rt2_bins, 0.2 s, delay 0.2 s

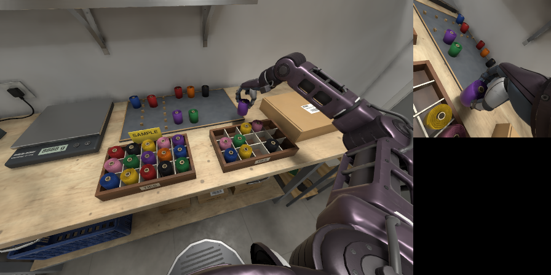R 557 -304 145, 9 2 -100, 91 41 9, 40, tips 12 12 105, 20 65 105, 5 65 105, -8 35 48, -18 35 43. Base. Camera 128 -25 460, 66 -18 -73, -27 -96 0

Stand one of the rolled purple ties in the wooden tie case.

0 95 128 127 128 128 153 175 128 128 128 128 128 128 128 128 128 128 128 128 128 128 128 128 128 128
